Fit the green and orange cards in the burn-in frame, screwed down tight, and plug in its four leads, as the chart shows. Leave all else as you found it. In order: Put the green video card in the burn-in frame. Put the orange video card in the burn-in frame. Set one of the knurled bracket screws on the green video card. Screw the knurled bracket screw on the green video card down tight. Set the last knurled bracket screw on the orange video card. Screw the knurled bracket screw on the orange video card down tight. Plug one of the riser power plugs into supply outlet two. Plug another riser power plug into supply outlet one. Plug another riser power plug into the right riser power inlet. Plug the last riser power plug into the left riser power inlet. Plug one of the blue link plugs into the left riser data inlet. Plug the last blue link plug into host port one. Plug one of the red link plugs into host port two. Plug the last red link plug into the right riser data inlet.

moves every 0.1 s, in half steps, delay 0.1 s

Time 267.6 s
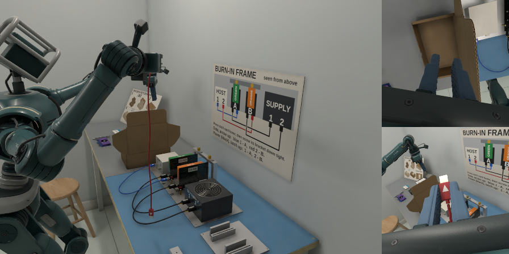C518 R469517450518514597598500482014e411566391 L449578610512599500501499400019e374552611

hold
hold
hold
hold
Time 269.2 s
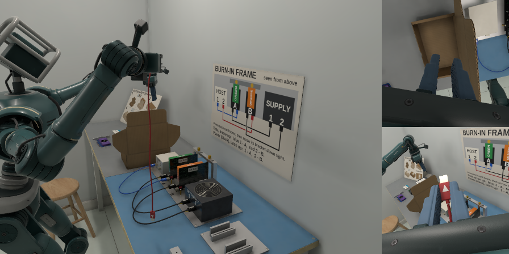C518 R469517450518514597598500482014e411566391 L449578610512599500501499400019e374552611

hold
hold
hold
hold
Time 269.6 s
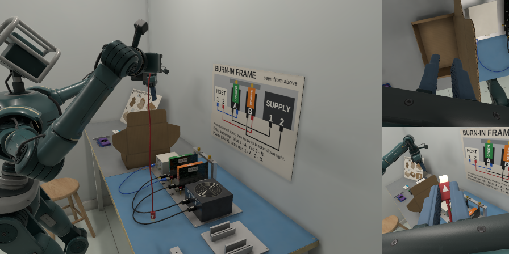C518 R469517450518514597598500482014e411566391 L449578610512599500501499400019e374552611

hold
R495518513500494500500
R491538525500486500500
R486556540500478500500
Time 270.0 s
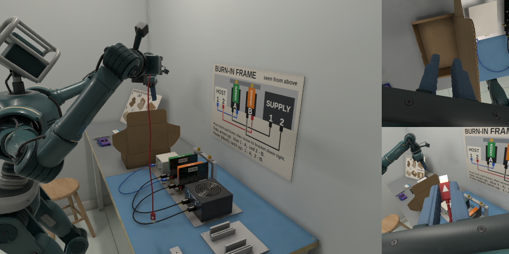C518 R468521453513514598599500486014e410568391 L449578610512599500501499400019e374552611

R482570552498474500500
R479572563496476500500e500518500
R479566567496478500500e502514502
R479556569496484500500
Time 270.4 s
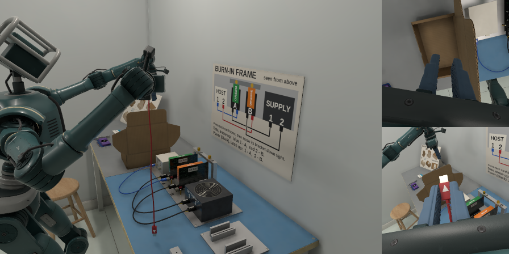C518 R464535466496516599600500504014e411572391 L449578610512599500501499400019e374552611

R480556573494486499500
R482554572492490499500
R482556572492494499500
R482562572490496499500
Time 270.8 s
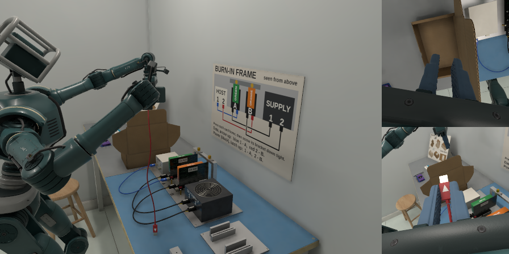C518 R460547482489521597599500512014e413575393 L449578611512599500501499400019e374552611

R482564574488498499500
R484570576486502500500
R484572576486506498500
R484574576486508498500
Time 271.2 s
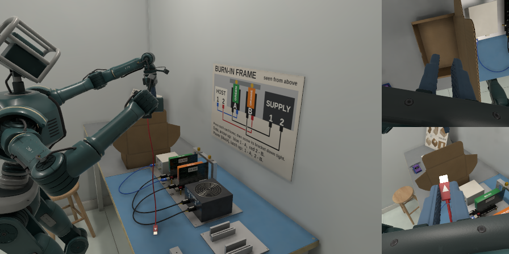C518 R457563499490531595599500511014e417578397 L449578611512599500501499400019e374552611

R484576574486510500500
R488582572486514500500
R489584568486518500500e516502520
R491586563484522502500e516498518
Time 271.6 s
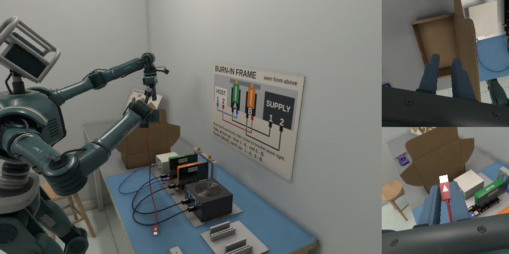C518 R454580515499541591600501501014e421580401 L449578610512599500501499400019e374552611

R492588559484526502500e519498522
R494592557484530502500
R496592553486534502500
R495592551486534502500
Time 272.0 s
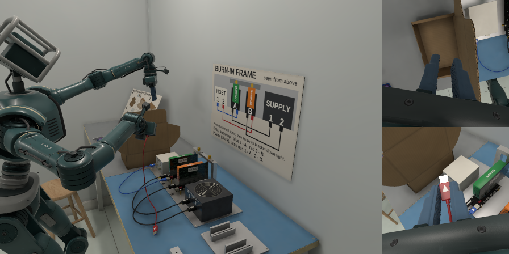C518 R452600528517551584598502480014e426581409 L449578610512599500501499400019e374552611

R493590549486534504500
R493586549486536504500
R495576545488538503500
R496570541490538505500
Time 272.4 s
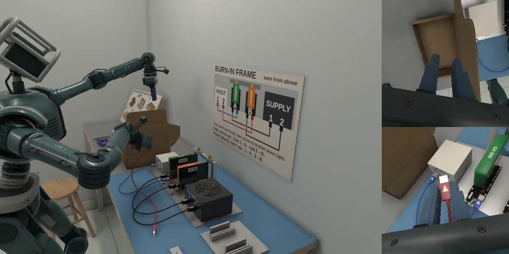C518 R451619538535559573590501456014e431590424 L449578611512599500501499400019e374552611

R494566539490538505500
R492560537490538505500e507542584
R492556533492538505500
R491554531492538505500
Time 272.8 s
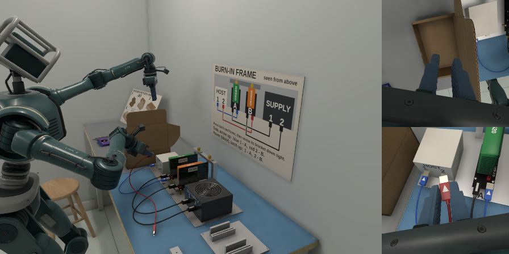C518 R449632547551565556573502432014e433601442 L449578611512599500501499400019e374552611

R489554531493536507500
R490556533493536507500
R494556533492536505500e485518582
R503558530494528505500e493494569
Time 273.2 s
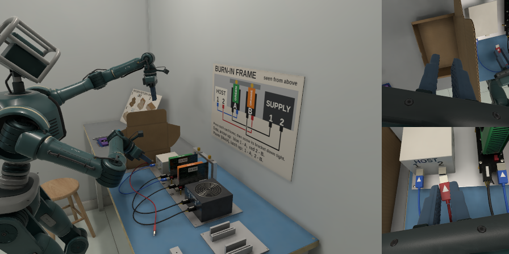C518 R447646555561571535550500413014e429608460 L449578611512599500501499400019e374552611

R517556526496516502500e499480550
R522546518498508502500e504476534
R517528510e506478517
R509512505e505486506
